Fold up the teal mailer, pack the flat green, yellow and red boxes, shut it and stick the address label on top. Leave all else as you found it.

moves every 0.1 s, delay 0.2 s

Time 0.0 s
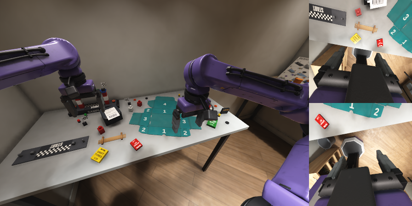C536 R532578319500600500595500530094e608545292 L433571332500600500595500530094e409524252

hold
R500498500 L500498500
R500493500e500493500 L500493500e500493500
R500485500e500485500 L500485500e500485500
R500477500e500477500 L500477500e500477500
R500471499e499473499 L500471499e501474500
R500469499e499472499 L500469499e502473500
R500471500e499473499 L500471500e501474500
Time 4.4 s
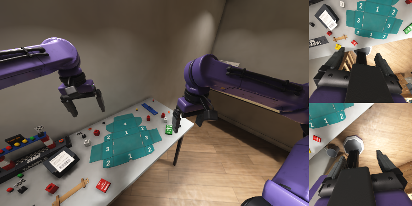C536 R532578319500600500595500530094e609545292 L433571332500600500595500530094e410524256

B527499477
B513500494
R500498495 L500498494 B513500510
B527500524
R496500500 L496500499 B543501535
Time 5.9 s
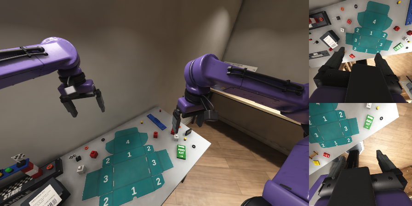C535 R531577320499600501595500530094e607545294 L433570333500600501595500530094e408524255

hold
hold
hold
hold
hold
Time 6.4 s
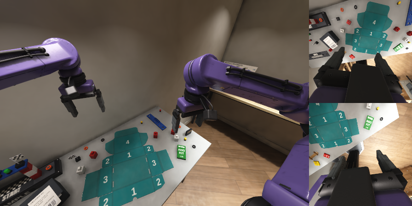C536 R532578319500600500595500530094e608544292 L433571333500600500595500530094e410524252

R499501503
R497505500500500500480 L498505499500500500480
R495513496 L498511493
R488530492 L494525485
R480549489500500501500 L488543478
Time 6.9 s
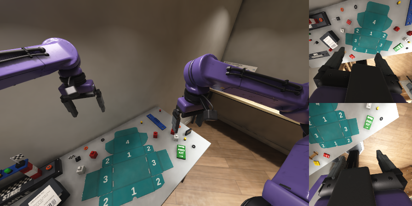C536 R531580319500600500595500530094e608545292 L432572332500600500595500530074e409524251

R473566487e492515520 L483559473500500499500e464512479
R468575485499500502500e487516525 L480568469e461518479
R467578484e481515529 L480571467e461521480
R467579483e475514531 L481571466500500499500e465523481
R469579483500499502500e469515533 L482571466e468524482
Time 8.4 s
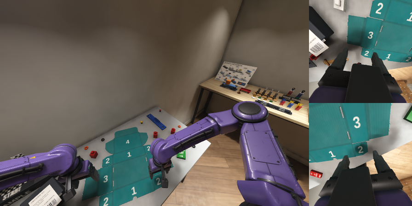C536 R506653306497600498595503531074e583563319 L429643290503600501595497530074e381542238

L513526492
L504518497
hold
L500503500
hold
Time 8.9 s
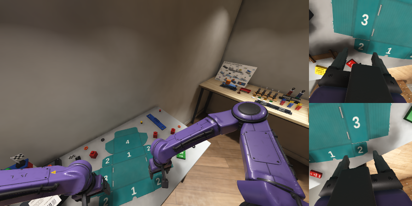C536 R506653306497600498595504531074e584563318 L438652284504600501595496531074e385543246

L500500500
hold
Le492510497
Le483525493
Le476538489
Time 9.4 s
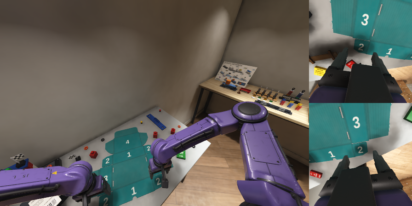C536 R506653306497600498595504531074e583563318 L438653284504600501595496531074e384544246

Le476542487
Le479543487
L500500500e483542488
Le486541488
Le489538489
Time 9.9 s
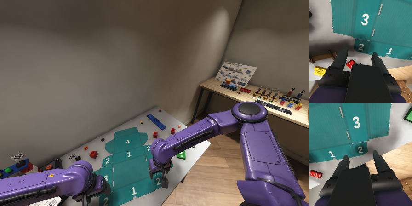C536 R506653306497600499595504531074e584563319 L438653284504600501595496531074e375561241

Le492533490
hold
hold
R500500500
hold
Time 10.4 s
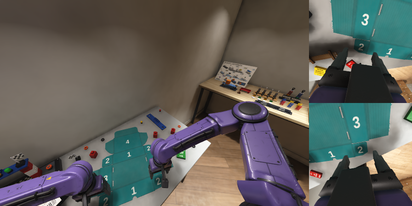C536 R506652306497600499595504531074e584563318 L438652284504600501595496531074e371572237

hold
R500502500 L500502500
R499511499 L501511499
R499523497 L503523499
R498536496 L505536499
R498543496e488524509 L506543499e504519517
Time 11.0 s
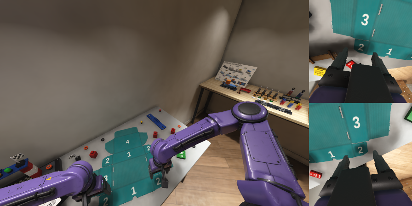C536 R506654306497600499595504531074e582565319 L438654284504600501595496531074e371573238

R498538497e490524507 L505538499e505519512
R499527498 L503527499
R498515499 L503515500
R497507498 L503508500
R495503498 L506503501
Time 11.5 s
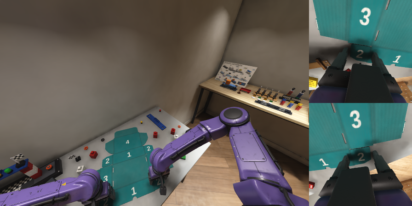C536 R505670305497600498595503531074e577573322 L440670283504600501595496531074e373580243

R494502498 L507502502
R494502499 L506502502
R496502500500500499500 L504502502499500501500
R497500500502500495500 L503500502498501505500
R497498500503500489500 L503498502496501511500
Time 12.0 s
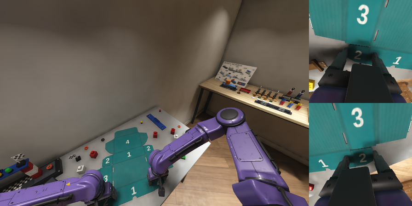C536 R503671305497600499595503531075e575573323 L442671284503600501595497531074e374580247

R497497500505500484500 L503497502495501515500
R496495500505500484500e455489504 L504495502495500516500e526490539
R495493499503499492500 L505493502497501508500
R493489499499499502500 L507489503500501498500
R491485498497499510500 L509485504503501490500
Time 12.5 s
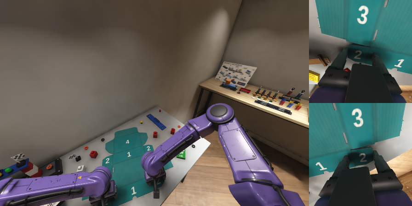C536 R503669304515599505594484530074e561569325 L442669284485599495594516531074e382576259

R490481497496500513500 L510481504505500486500
R488481496495500515500 L512481504506500485500
R487482496494500517500e537504494 L512483504506500483500
R487484496494500517500e535510493 L513485504505500483500
R487487496495500516484 L513487504505500484484
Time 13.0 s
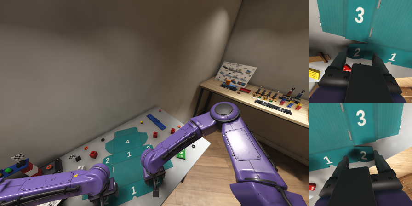C536 R500662304502600501595498531077e572567323 L445662286498600499595502531076e376575250

R486491495495500515500 L515490504504500485500
R484495495495500514467 L517494505504500486466
R479503493494500514500 L520503506504500486500
R477510493494500513487e505514501 L522510507503500486488e498517495
R476517492495500513500e502523502 L523517507503500486500
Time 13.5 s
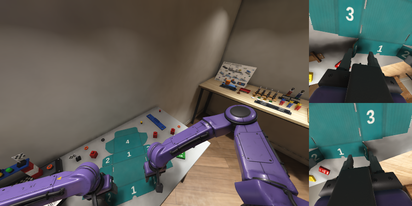C536 R495655303482598495593519531043e581570322 L450655288517598506593482530042e372576243

R476521492496500512500e499528503 L523521507503500487500
R475523492496500512500e496529503 L524523508504500487500
R475516493496500512500 L525516509504500488500
R482515494497500510500 L519515506504500490500
R489514496497501508500 L512514503503500493500
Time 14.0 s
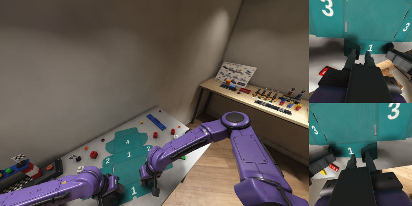C536 R484661297464592488588539529030e580579321 L462661290537592511588461529030e373584242

R495511498 L505511501502500496497
R500505500499500501500 L501505500500500499500
R507494502502500495500 L493494498498500505500
R515485505504500489500 L485485495496500511500
R519478506506500485500e493472502 L480478494495500516500e500486503
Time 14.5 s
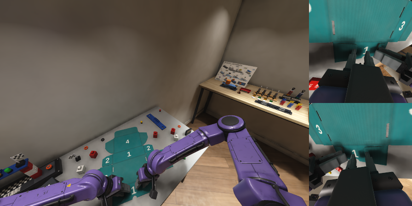C536 R481665297458589485585545527030e579582321 L464665291542590513585455528027e374586243

R522478507507500481516e488469503 L478478492495500519519e503475511
R532485508510500475500e479466503 L469486489494499526500
R541494511514501471490e473464503 L460495485495499531484
R535502509514501478500 L467502488498499526500
R519506505511501489480 L482506493502500516488
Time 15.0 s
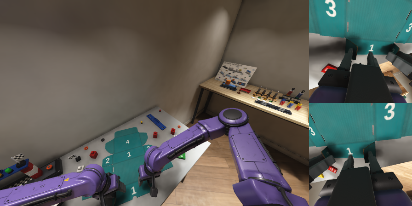C536 R491658300483598496594517531046e574569323 L454658288516598506594483531044e376576248

R506508501507500497500 L495507498504500506500
R501507500 L499507499504500502500
R500505500 L500504500
R500502500501500500500
hold
